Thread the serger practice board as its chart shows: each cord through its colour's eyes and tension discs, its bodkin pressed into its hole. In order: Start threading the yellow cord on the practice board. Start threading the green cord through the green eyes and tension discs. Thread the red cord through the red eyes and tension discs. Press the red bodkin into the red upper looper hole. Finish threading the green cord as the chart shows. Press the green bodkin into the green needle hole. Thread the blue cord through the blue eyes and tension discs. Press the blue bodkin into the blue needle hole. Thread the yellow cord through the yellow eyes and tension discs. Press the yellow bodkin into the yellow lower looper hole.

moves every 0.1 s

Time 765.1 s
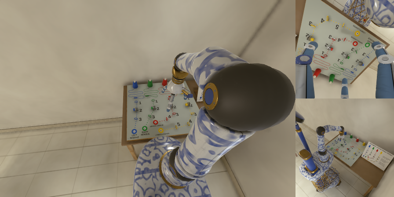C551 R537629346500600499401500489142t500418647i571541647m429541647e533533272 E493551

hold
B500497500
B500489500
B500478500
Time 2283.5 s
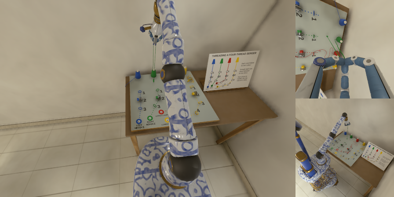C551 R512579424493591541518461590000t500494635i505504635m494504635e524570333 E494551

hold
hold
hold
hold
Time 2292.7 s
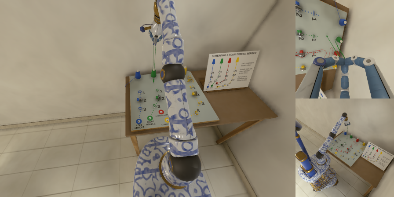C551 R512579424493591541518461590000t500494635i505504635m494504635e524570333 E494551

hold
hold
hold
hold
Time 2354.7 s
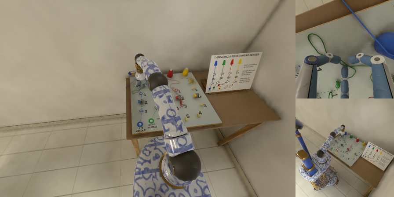C551 R487667416500600500564500577023t500481633i517509633m483510632e511589340 E494551

R528501508
R534502510i501501500
R534501510
R532501510500500499500
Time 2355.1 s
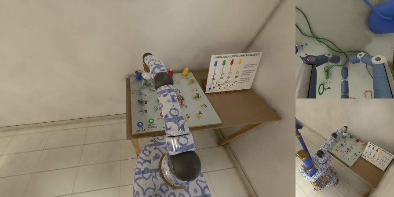C551 R502667420499600500564500577026t500479633i518510633m482511632e518590341 E494551

R528501508
R517501505
hold
R500500500
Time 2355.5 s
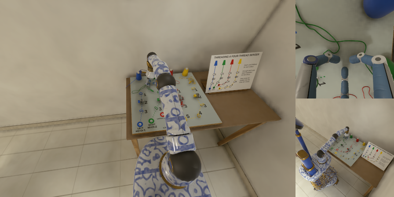C551 R508668422500600500564500577026t500479633i518510633m482511632e521592343 E494551

hold
hold
hold
hold
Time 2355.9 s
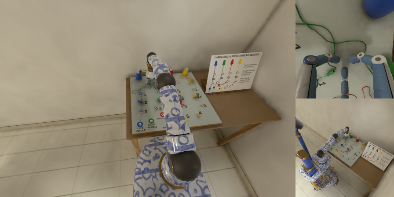C551 R508668422500600500564500577026t500479633i518510633m482511632e521592343 E494551

hold
R500501500
R500506500
R500510500
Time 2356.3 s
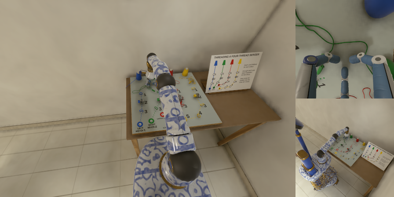C551 R508669422500600500564500577026t500479633i518510633m482511632e521593343 E494551

R500507500
hold
hold
hold
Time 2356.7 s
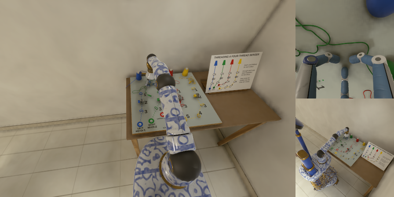C551 R508671422500600500564500577026t500479633i518510633m482511632e521593343 E494551

hold
hold
hold
hold
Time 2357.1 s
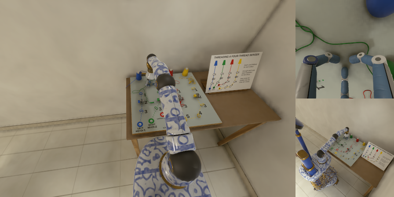C551 R508671422500600500564500577026t500479633i518510633m482511632e521593343 E494551

hold
hold
hold
hold
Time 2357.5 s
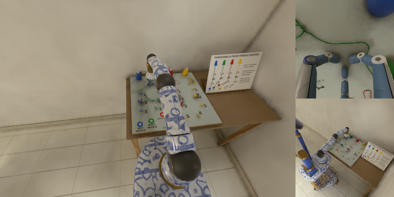C551 R508671422500600500564500577026t500479633i518510633m482511632e521593343 E494551

R501494500
R500489497500499500500
R499492485500495500500
R498497472500491500500
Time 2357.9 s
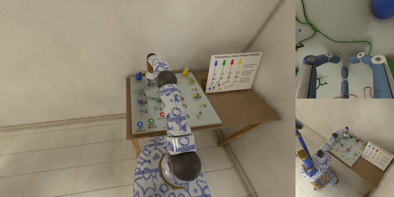C551 R507668417500600500560500580026t500479633i518510633m482511632e521587341 E494551

R498498464500489500500e508455480
R498499461500488500500
R498499463499488500500
R499499469499490500500
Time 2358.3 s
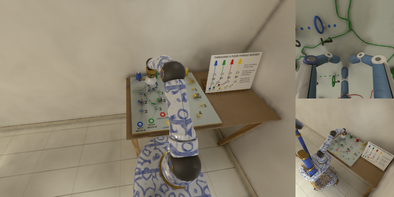C551 R507668402500600501545499589026t500479633i518510633m481511632e524569332 E494551

R499500482499494500500
hold
hold
R500500500
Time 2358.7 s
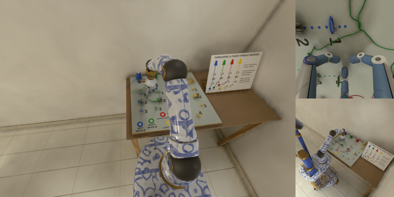C551 R506668398500600500542500591026t500479633i518510633m481511632e525566330 E494551

hold
hold
hold
hold
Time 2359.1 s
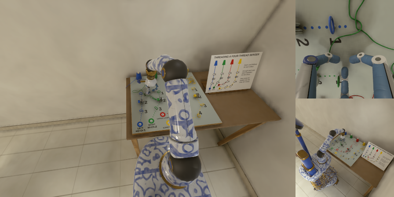C551 R506668398500600500542500591026t500479633i518510633m481511632e525566330 E494551

hold
R500505500
R500510500
R500508500
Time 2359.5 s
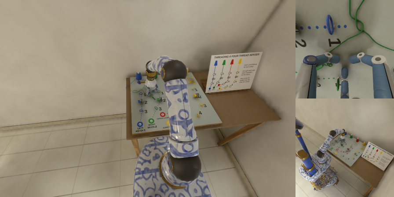C551 R506670398500600500542500591026t500479633i518510633m481511632e524567330 E494551

hold
hold
hold
hold
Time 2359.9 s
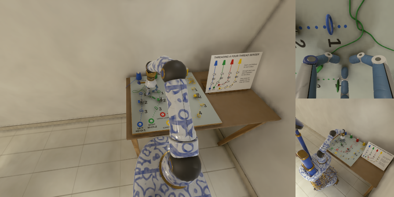C551 R506671398500600500542500591026t500479633i518510633m481511632e524567331 E494551

hold
hold
R500494500
R500489500
